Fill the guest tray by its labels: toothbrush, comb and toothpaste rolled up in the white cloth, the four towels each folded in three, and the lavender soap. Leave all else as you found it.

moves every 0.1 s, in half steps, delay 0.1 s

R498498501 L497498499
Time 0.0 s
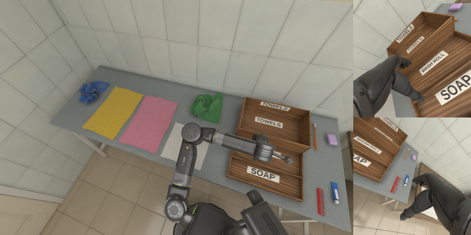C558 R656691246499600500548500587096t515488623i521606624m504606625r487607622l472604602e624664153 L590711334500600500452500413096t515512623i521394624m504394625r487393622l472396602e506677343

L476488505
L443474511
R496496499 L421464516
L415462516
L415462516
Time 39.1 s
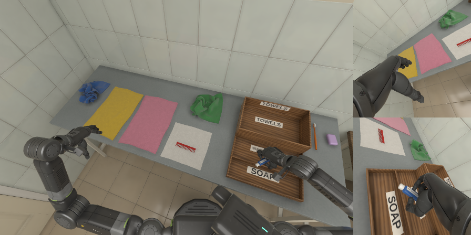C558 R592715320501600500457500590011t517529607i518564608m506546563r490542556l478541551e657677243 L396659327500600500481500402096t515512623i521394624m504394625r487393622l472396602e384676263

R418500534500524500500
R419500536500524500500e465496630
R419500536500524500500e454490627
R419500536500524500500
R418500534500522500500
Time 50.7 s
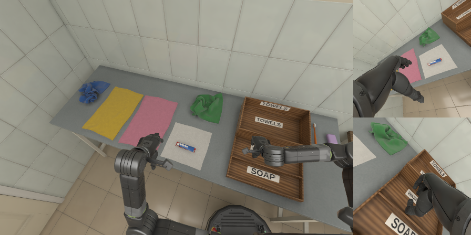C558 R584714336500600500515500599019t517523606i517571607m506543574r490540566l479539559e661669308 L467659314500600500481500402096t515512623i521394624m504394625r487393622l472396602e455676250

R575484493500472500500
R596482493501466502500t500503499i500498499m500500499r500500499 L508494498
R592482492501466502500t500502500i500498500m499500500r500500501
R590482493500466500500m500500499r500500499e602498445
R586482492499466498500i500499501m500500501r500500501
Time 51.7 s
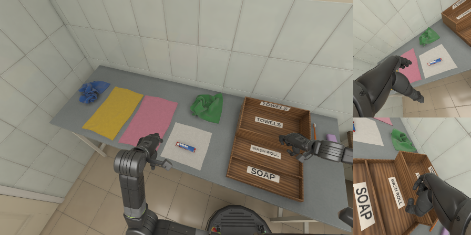C558 R627707333500600500460500591014t517526606i517567607m506543574r490540566l479539559e711673278 L467659314500600500481500402096t515512623i521394624m504394625r487393622l472396602e455675250

R589484497500466500500t501500500i500500501m500500501r500500501
R585492509500470500500
R580502521500474500500
R580508528500474500500
R580508529500474500500
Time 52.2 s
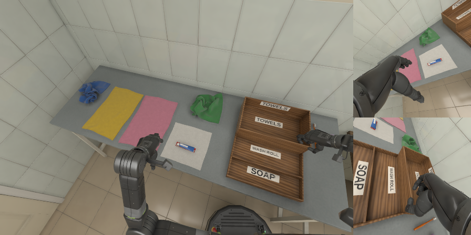C558 R649705335500600500436500577014t518526606i517568608m506543575r490540566l479539559e720676264 L467659314500600500481500402096t515512623i521394624m504394625r487393622l472396602e455675250

R580506529500474500500e508504485
R580506528499474498500e504500492
R580506528501474497500
R578506528502474499500
R578508528500474500500
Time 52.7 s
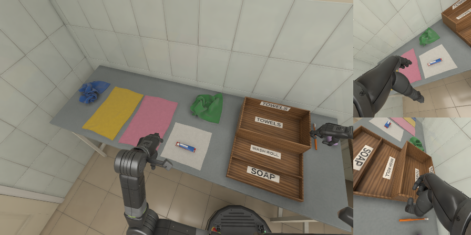C558 R670707343500600500420500560014t518526606i517568608m506543575r490540567l479539559e721677263 L467659314500600500481500402096t515512623i521394624m504394625r487393622l472396602e455676250

R578508528500474500500
R578508528499472498500
R573510527501474497500
R553526528501484497500
R528542529500492500500
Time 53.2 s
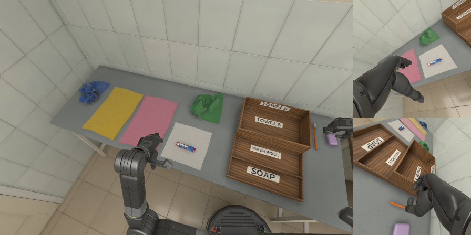C558 R688709350500600500409500541014t518526606i517568608m506543575r490540567l479539559e717679269 L467659314500600500481500402096t515512623i521394624m504394625r487393622l472396602e455676250

R516552531500494500500e479510534
R514554531
R516552531501496497500
R515552529501496497500
R508548519
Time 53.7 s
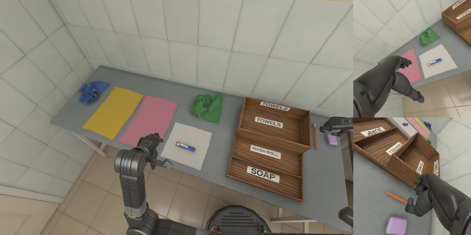C558 R694724360500600500406500535014t518526606i517568608m506543575r490540567l479539559e709683280 L467659314500600500481500402096t515512623i521394624m504394625r487393622l472396602e455676250

R502542506i500499499
R497540499t500501500
R497540499
R497540499
R499536498
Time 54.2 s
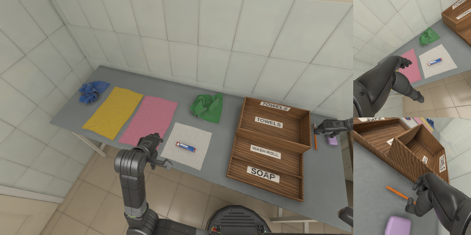C558 R694735361500600500406500534013t518527606i517567607m506543575r490540567l479539559e708687281 L467659314500600500481500402096t515512623i521394624m504394625r487393622l472396602e455676250

R499522498
hold
R499498498
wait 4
R499498498
hold
hold
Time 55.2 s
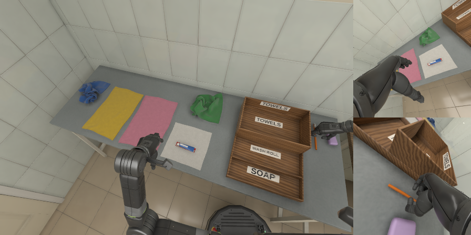C558 R694741361500600500406500534013t518527606i517567607m506543575r490540567l479539559e708689281 L467659314500600500481500402096t515512623i521394624m504394625r487393622l472396602e455676250

hold
R500512500 L501498497
R498526501
R498532501
R498528501e495506506
R500520500
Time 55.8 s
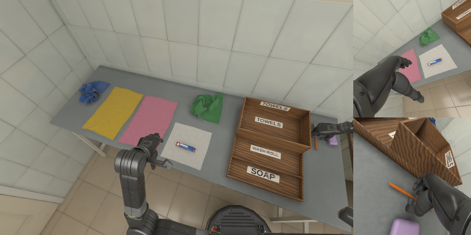C558 R694746362500600500406500534013t518527606i517567607m506543575r490540567l479539559e707692281 L467659314500600500481500402096t515512623i521394624m504394625r487393622l472396602e455676250

R500510500
R499506498
R499504498
hold
Ri500500501
